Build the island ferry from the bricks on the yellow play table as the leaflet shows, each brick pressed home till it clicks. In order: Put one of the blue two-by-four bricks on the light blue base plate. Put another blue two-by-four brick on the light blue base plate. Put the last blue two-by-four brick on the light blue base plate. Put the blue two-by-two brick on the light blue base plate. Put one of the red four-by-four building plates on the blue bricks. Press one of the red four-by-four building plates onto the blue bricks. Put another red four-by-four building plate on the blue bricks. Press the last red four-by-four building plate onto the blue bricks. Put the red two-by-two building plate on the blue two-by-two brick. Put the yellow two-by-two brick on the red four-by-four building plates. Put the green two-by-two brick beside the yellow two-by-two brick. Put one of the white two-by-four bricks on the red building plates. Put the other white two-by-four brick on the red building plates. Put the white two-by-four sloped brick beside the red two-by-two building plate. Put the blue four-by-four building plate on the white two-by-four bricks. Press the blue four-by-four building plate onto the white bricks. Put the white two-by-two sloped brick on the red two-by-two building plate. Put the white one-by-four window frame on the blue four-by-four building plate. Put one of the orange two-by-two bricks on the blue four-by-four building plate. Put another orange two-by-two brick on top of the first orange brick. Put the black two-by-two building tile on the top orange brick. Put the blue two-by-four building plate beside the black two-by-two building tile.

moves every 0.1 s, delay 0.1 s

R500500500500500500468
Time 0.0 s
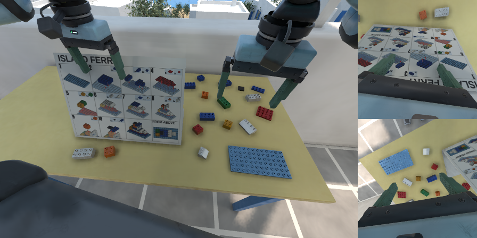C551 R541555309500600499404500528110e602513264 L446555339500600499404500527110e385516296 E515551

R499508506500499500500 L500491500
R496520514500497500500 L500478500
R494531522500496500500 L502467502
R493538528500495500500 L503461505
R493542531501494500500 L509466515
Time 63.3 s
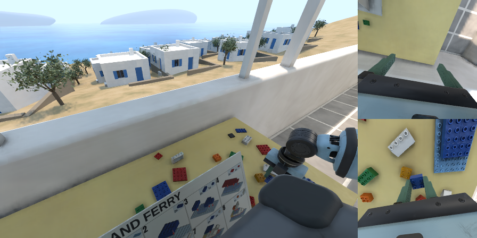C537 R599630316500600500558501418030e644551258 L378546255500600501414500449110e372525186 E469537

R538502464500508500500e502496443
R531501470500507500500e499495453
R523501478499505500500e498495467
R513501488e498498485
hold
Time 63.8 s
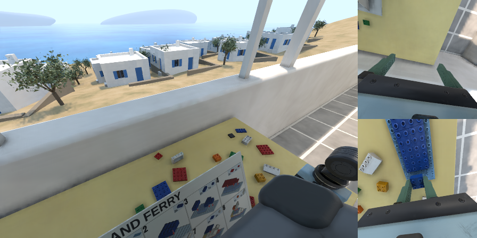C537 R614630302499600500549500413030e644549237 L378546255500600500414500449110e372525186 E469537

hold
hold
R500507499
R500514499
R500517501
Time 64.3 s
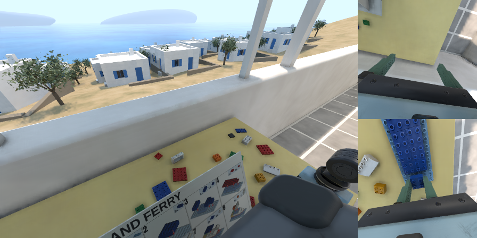C537 R614633302500600500549500413030e644549238 L378546255500600501414500449110e372525186 E469537

R500517502
R501512501e500505504
R502506501e500504500
R502505500e500502500
R503505499e500500499
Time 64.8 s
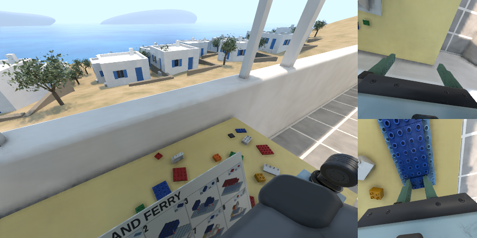C537 R614638302500600500549500413030e645551240 L378547255500600501414501449110e372525186 E469537

R502505498e500500498
R501505497e500501497
hold
R501505497499500500500
R500509498
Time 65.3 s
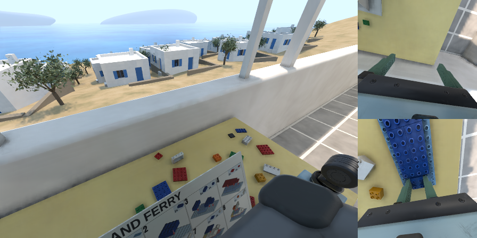C537 R614637302500600501549501413030e644551239 L378546255500600501414500449110e372525186 E469537

R500514498499500500500
R501515498
hold
R501515498
hold
R501513498
R501506498
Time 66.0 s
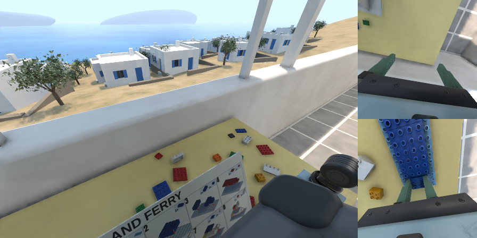C537 R614637302501600501549500413030e645550240 L378547255500600501414501449110e372525187 E469537

R500498498e499502497
R500496498e500500496
R500497500
hold
R500500500
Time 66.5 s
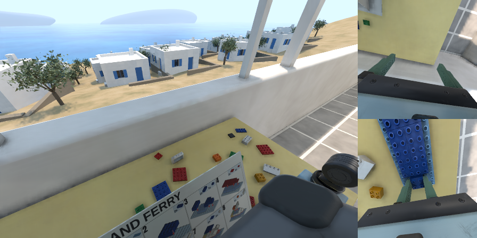C537 R614636302500600500549500413030e644550239 L378546255500600501414500449110e372525186 E469537

hold
R501501500
R502502500
R502503501
R502504502
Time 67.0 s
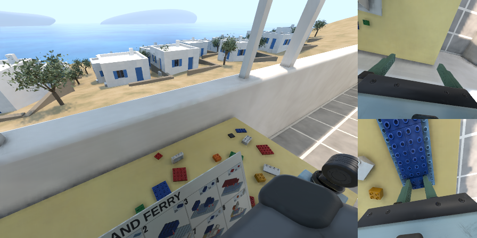C537 R615637302500600500549500413030e644550239 L378546255500600501414500449110e372525186 E469537

hold
R500502502
R499502502
R498502502
R497502501
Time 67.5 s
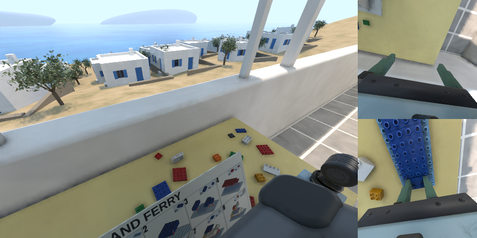C537 R615637302500600500549500413030e644550240 L378546255500600501414500449110e372525186 E469537

R498501500
R501500499
R503501498
R502505498
R500509499e500504502
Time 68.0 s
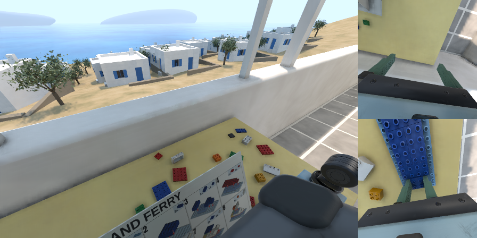C537 R615638302500600500549500413030e644550240 L378546255500600501414500449110e372525186 E469537

R500509499e500505502
hold
hold
hold
R500504499
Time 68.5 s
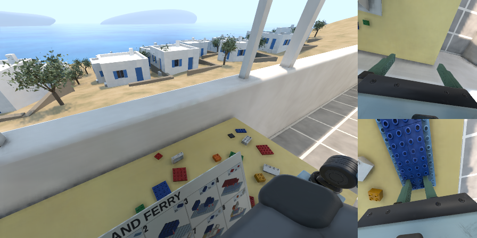C537 R615639302500600501549500413030e644551240 L378547255500600501414500449110e372525186 E469537

R500501499499500500510
R500501499499500500509
hold
hold
R500497500
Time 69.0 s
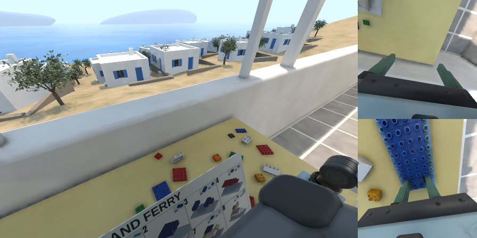C537 R614639302500600500549500413039e644551240 L378547255500600501414500449110e372525186 E469537

R500482500e499497493
R501468502500501500500e499493490
R501471514500503500500e501495503
R502483529500506500538e502501523
R502495542500508500500e502505538
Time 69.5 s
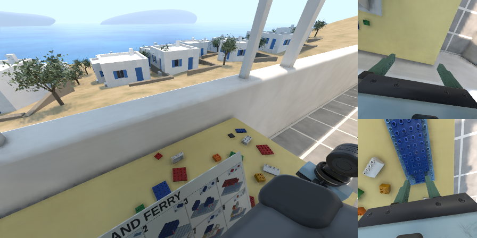C537 R615627308500600500545500411045e645549242 L378546255500600501414500449110e372525186 E469537

R503500549500509500500e500507545
R504503552500509500500e498505548
R504503552500509500500e494503547
R503503552501509500500e492500546
R504503551501509500500e489498546
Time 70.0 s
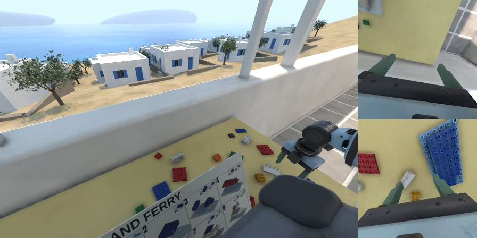C537 R617629335500600500530500405077e643551267 L378546255500600501414500449110e372525186 E469537

R504503552501510500500e486498545
R504503552501510499500e482498548
R504504552500509499500
R504504550500509500500
R503502542501507500500
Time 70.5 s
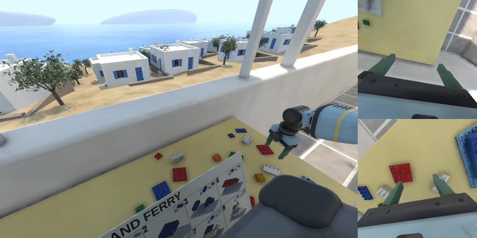C537 R620631363499600499512499401077e633549293 L378546255500600500414500449110e372525186 E469537

R502502530501505499500
R501501516501503499500
R501500505
hold
hold
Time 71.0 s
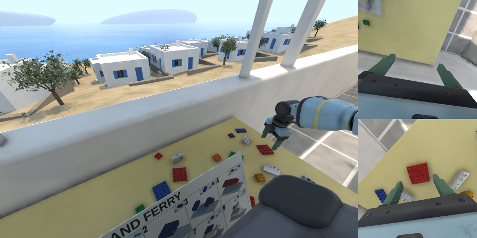C537 R620631371500600500507500400077e627548300 L378546255500600501414500449110e372525186 E469537

hold
hold
R500516498
R500530497500501500500
R500529497
R499519499
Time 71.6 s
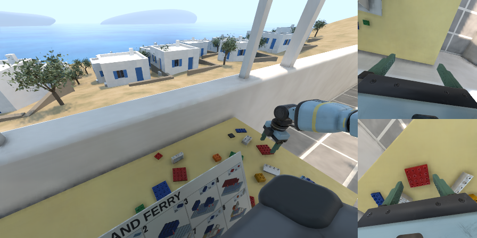C537 R620639370500600500506500400077e625549303 L378546255500600501414500449110e372525186 E469537

R499511500
R500505500
hold
hold
R500500500500500501460
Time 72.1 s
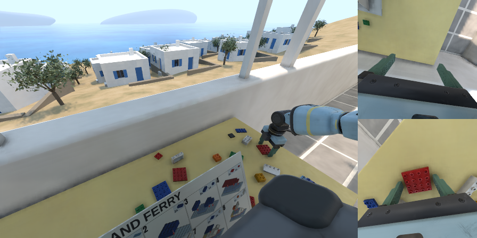C537 R620643370500600500506500400077e624550304 L378546255500600501414500449110e372525186 E469537

R500500500500500500460
R500500500500500500460
R500500500500500500460
R500500500500500500490
R500500500500500500490
R500500500500500500490
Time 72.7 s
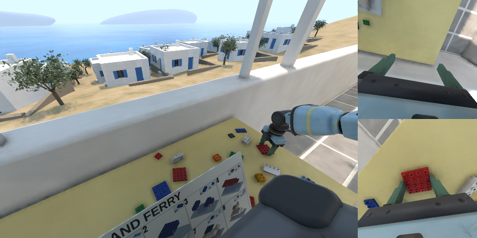C537 R620643370500600500506500400063e624550304 L378546255500600501414500449110e372525186 E469537

hold
R500492500
R500479500
R501469499
R500466499
R502472492500498500500
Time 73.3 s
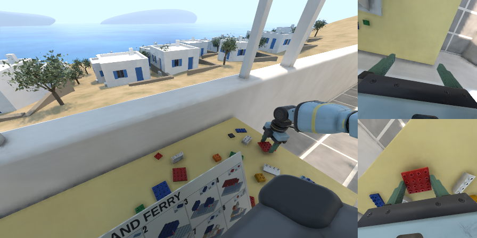C537 R620634370500600500506500400063e628548299 L378546255500600501414500449110e372525186 E469537

R507482480499495500500
R512492467499492500500
R515500458500490500500
R516505453500489500500
R517506452500488501500e518506453
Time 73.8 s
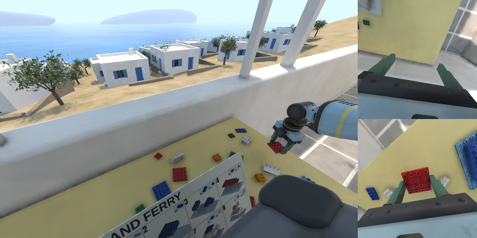C537 R625627355500600501519501402063e639549280 L378546255500600501414500449110e372525186 E469537

R517506452499488501500e516505453
R516507451499489500500e512503453
R516507451500489500500e509500453
R516507452500489500500e506498454
R515506457499490500500e503498460
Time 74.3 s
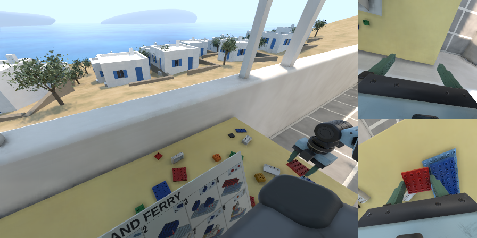C537 R634631328500600501540501408063e645550254 L378546255500600501414500449110e372525186 E469537

R512505466499492500500
R508503478500495500500
R503501491500497500500
hold
R500500501
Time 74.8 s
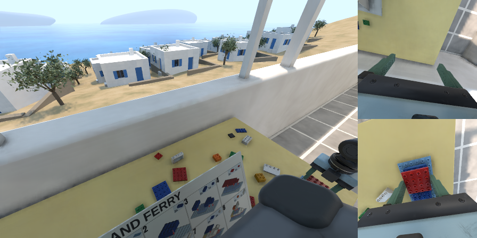C537 R638632316500600500550500413063e645549245 L378546255500600501414500449110e372525186 E469537

hold
R501503500
R501508501501501500500
R501509502
R501507501
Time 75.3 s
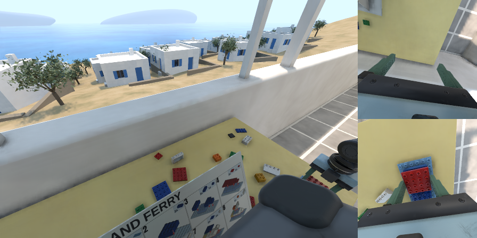C537 R639634316500600501549501413063e645549246 L378546255500600501414500449110e372525186 E469537

R500504500
R499502497
R498502497
R498502498
R499501501
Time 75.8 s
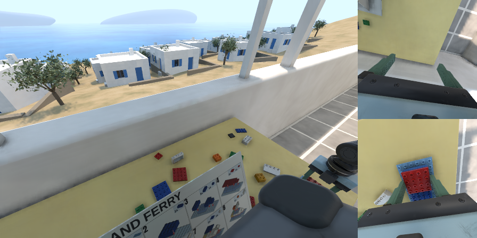C537 R638635315500600501549501413063e645549246 L378546255500600501414500449110e372525186 E469537

R501501502
R502502502
R501505501
R501506500e500504499
hold
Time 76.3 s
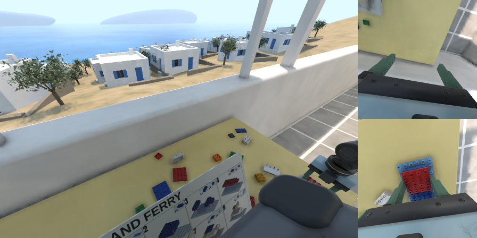C537 R639635316500600501549501413063e645550247 L378546255500600501414500449110e372525186 E469537

hold
hold
hold
R500504499
R500501499500500500510
R500501499500500500509
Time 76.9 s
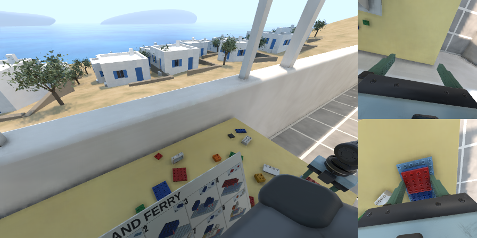C537 R638636316500600501549501413063e645551246 L378547255500600501414500449110e372526186 E469537

hold
hold
R500498501
R501492501
R500487499
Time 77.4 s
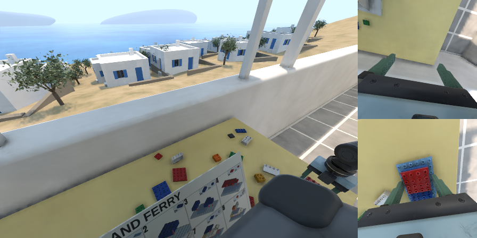C537 R638636316500600501549501413072e645550246 L378547255500600501414500449110e372525186 E469537

R494490496499500500500
R489497494498500500500
R492500496
hold
hold
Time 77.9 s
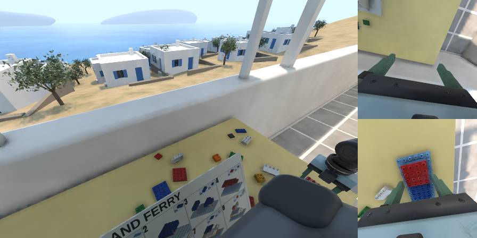C537 R635632314500600499549499413072e645548245 L378547255500600500414500449110e372525186 E469537

R500501500500500500464
Re500503498
R500500500
hold
hold
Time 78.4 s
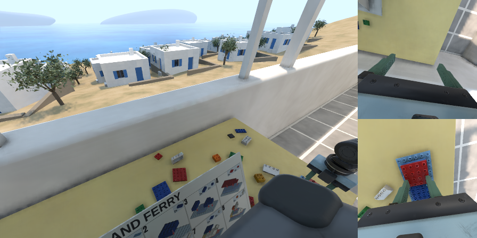C537 R635633315500600499549499413036e645550245 L378547255500600501414500449110e372526186 E469537

hold
R500501500
R500505500
R500510500
R500513500
R500517500
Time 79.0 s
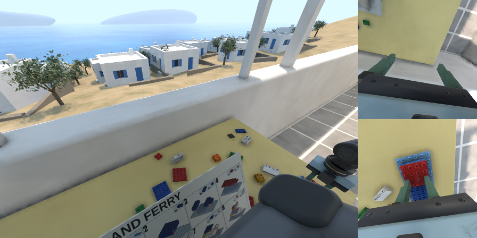C537 R636634315501600500549499413036e645550246 L378548255500600501414501449110e372526187 E469537

R500517500
R500514500
R500505500e500503497
R502495501e500502497 Le500503501
R512494507e500500501
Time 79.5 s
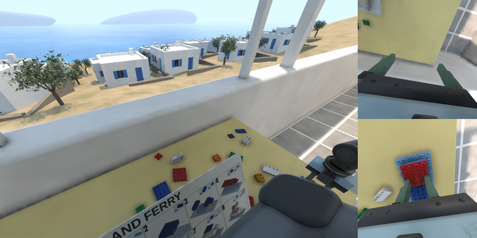C537 R636634314501600499549499413036e645550245 L378547255500600501414500449110e371526186 E469537

R520496512e500502508
R515503510
R506510504
R501513500
R500516499
